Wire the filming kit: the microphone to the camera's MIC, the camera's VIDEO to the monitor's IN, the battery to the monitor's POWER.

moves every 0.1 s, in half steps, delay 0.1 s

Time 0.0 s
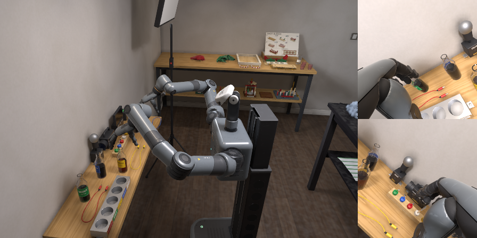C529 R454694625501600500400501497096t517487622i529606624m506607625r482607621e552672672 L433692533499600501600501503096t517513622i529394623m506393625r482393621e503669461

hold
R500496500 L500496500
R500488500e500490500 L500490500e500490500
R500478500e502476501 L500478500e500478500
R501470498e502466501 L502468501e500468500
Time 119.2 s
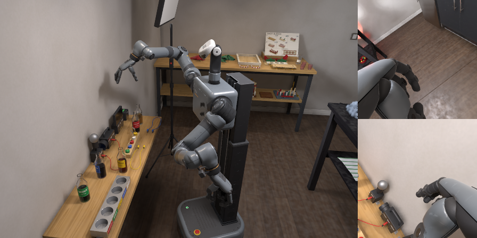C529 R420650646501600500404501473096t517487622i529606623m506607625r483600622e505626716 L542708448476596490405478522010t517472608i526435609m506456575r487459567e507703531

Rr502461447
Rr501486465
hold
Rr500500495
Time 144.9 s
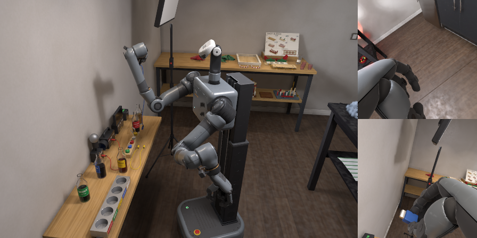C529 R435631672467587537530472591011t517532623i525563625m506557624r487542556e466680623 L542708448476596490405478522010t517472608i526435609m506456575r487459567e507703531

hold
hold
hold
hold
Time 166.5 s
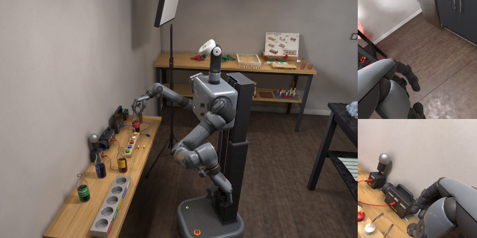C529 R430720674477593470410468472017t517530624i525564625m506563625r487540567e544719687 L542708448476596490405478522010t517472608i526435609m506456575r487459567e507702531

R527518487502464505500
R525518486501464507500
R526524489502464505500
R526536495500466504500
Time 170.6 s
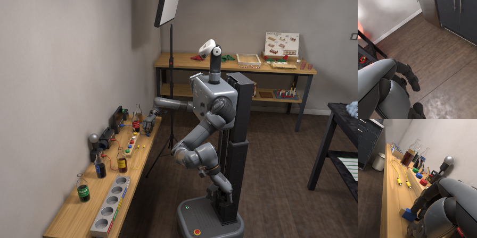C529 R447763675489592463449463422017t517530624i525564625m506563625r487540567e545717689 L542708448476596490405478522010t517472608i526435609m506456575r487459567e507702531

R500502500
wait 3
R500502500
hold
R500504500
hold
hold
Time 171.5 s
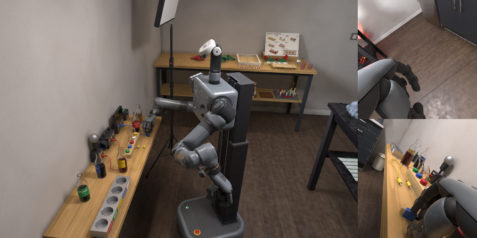C529 R447763676489592463449463423018t517530624i525564625m506563625r487540567e545717689 L542708448476596490405478522010t517472608i526435609m506456575r487459567e507702531

R500500500
R498498499
R497498497
R497498497
R499500497
hold
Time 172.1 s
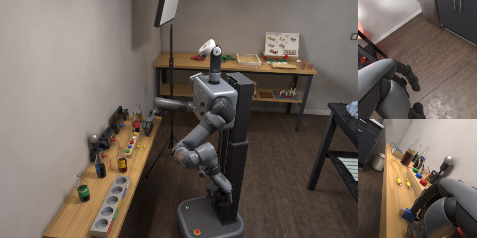C529 R447763675489592463449463423017t517530624i525564625m506563625r487540567e545717689 L542708448476596490405478522010t517472608i526435609m506456575r487459567e507702531

hold
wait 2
R500502500
hold
R500502500
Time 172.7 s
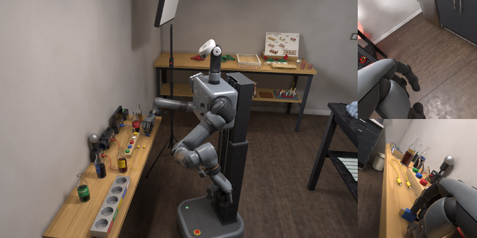C529 R446763675489592463449463423017t517530624i525564625m506563625r487540567e545717689 L542708448476596490405478522010t517472608i526435609m506456575r487459567e507702531

R500504500
hold
hold
R500502500
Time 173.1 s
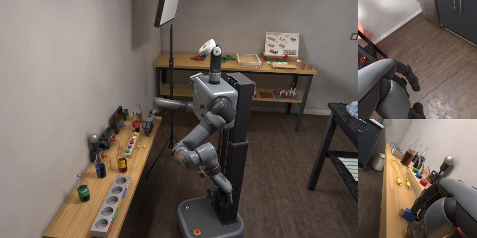C529 R446763675489592463449463423018t517530624i525564625m506563625r487540567e544717689 L542708448476596490405478522010t517472608i526435609m506456575r487459567e507702531

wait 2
R500504500503502499500
R499504497
R498504495i500499500
R495504491
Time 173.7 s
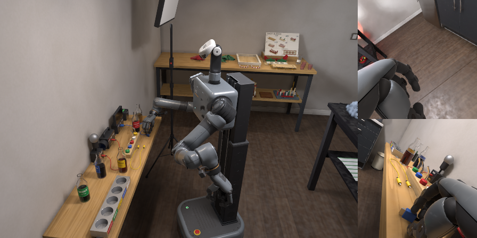C529 R446763675489593464448464423018t517530624i525565625m506563625r487540567e545717689 L542708448476596490405478522010t517472608i526435609m506456575r487459567e507702531

R494504489i500498500
R494504489
R494504489
R494506489
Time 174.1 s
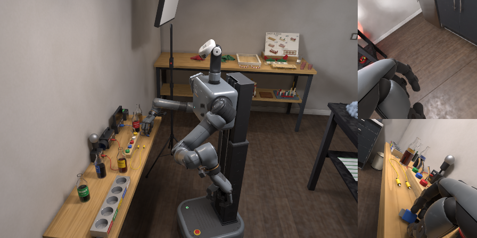C529 R445763672489593464448464423017t517530624i525564625m506563625r487540567e544718688 L542708448476596490405478522010t517472608i526435609m506456575r487459567e507702531

R494508489
R495508491501500498500i500498499
R496506494509500495500
R497506497517500490500
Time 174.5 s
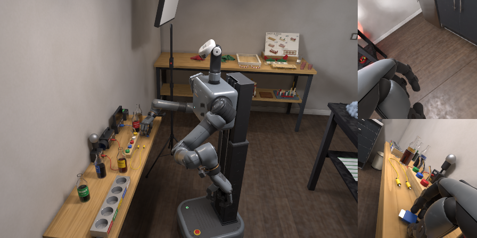C529 R444765670490593465447465422017t517530624i525564625m506563625r487540567e543718688 L542708448476596490405478522010t517472608i526435609m506456575r487459567e507702531

R499506497522500487500
R499506497522500489500
R500504500514500493500
Rt500498500
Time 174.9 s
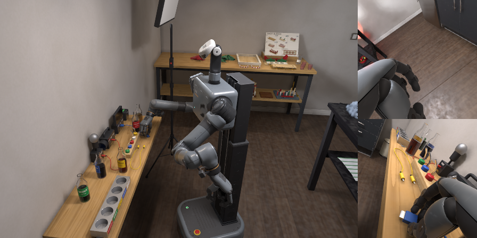C529 R444765670498598479446481418016t517531623i525564624m506563625r487540567e542717690 L542708448476596490405478522010t517472608i526435609m506456575r487459567e507702531

hold
Rt500497500
Ri500499500m500499500
R499504502505500498500t500498500i500501500m500495500
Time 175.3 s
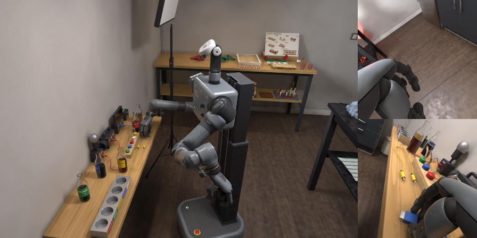C529 R444765670499598480445483418017t517530623i525564624m506563625r487540567e542717690 L542708448476596490405478522010t517472608i526435609m506456575r487459567e507702531

R499506502514500493500
R501506503519500490500m500495500
R503506503520500489500m500499500
R503506503515500491500t500507499i500496499m500496498r500500499
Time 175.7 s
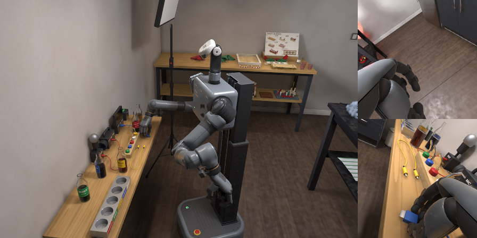C529 R444766671504599490445494417016t517530623i525565625m506559625r487540567e540716692 L542708448476596490405478522010t517472608i526435609m506456575r487459567e507702531

R503506503509500495500t501515496i499492498m500493496r500500497
Rt502519494i499490497m500491496
Rt502518494m500491496r500500497
R501504503r500500497
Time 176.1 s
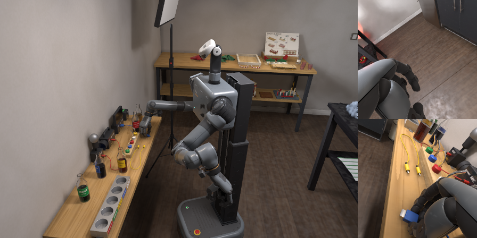C529 R444766671507600496445500417012t517533623i525563624m506558624r487540564e539716693 L542708448476596490405478522010t517472608i526435609m506456575r487459567e507702531

Rr500500497
Ri499490497r500500497
R499498502t502518494r500500497
R499490502
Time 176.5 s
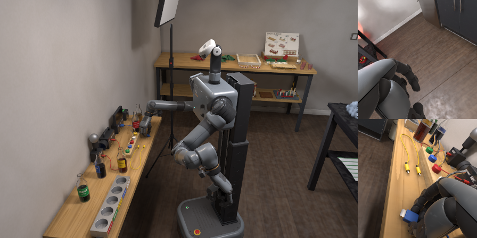C529 R444766671507600496445500417012t517533623i525563624m506558624r487540560e539716693 L542708448476596490405478522010t517472608i526435609m506456575r487459567e507702531

R500480500m500491496r500501498
R500472500
R500472500
R500478500r500501499
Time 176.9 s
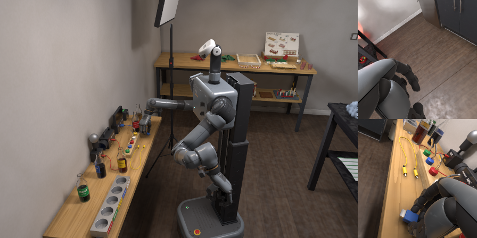C529 R444761671507600496445500417011t517533623i525563624m506558624r487541558e539715694 L542707448476596490405478522010t517472608i526435609m506456575r487459567e507702531

R500486500
hold
hold
R502498501
R504488500
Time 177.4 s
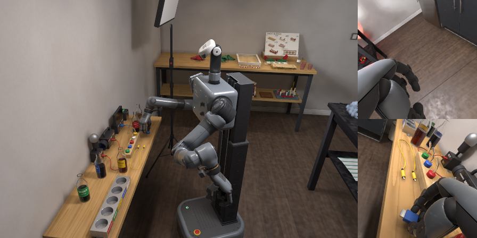C529 R444759671507600496445500417011t517533623i525563624m506558624r487542557e539715695 L542707448476596490405478522010t517472608i526435609m506456575r487459567e507702531

R504474500
R508454501498504499500
R510440502498510499500
R510436506497518497500
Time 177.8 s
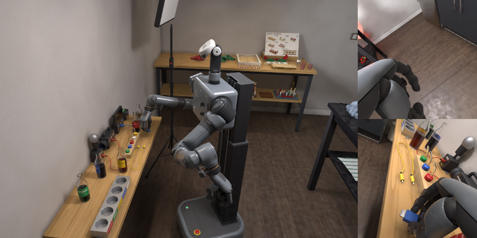C529 R445753671507600495444500417011t517533623i525563624m506558624r487542557e540714696 L542708448476596490405478522010t517472608i526435609m506456575r487459567e507702531

R507438509495526496500e513502494
R504442510495532496500e513506490
R504444512496534494500
R502448516495534496500
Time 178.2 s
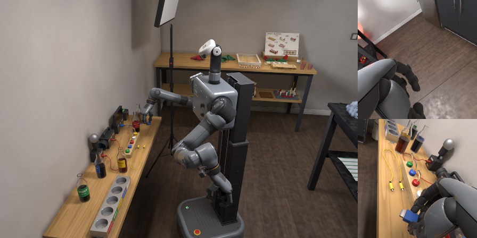C529 R447739673508599491429500429011t517533623i525563624m506558624r487542557e543714695 L542708448476596490405478522010t517472608i526435609m506456575r487459567e507702531

R499454519495534496500
R495462522497534497500
R490466526498534499500
R486470529500534500500
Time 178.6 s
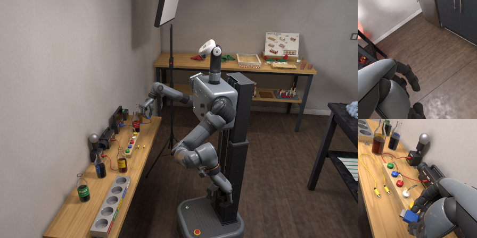C529 R447729677508599486413500450011t517533623i525563624m506558624r487542557e545714694 L542708448476596490405478522010t517472608i526435609m506456575r487459567e507702531

R484474528500536500500
R484474528500536500500
R484472528500534500500
R484472528500534500500
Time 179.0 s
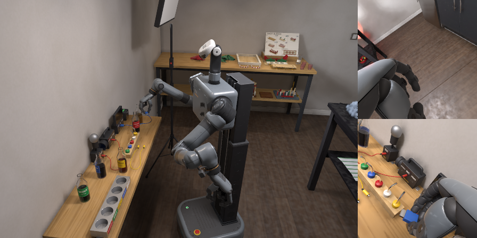C529 R443723683504599484403500476011t517533623i525563624m506558624r487542557e544715693 L542708448476596490405478522010t517472608i526435609m506456575r487459567e507702531

R482476527500534500500
R475482524500534500500
R466486521498534499500
R456490517496534500500
